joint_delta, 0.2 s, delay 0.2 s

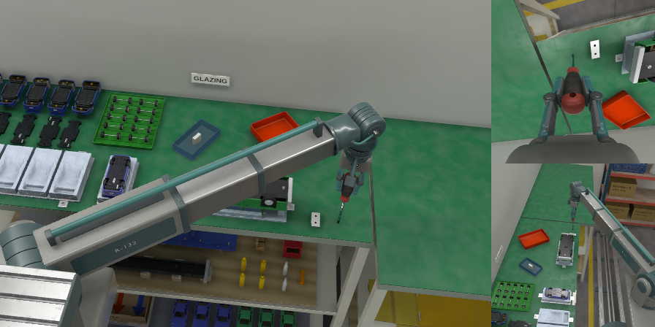R joints 57 96 161 161 0 -96 -48, 467 -655 148, 0 0 -100, 16 99 0, 29. Torso joints 600. Base. Camera -562 -425 1337, 67 2 -74, 9 -99 5

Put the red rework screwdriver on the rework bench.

R468481521521502520531495 B500500500
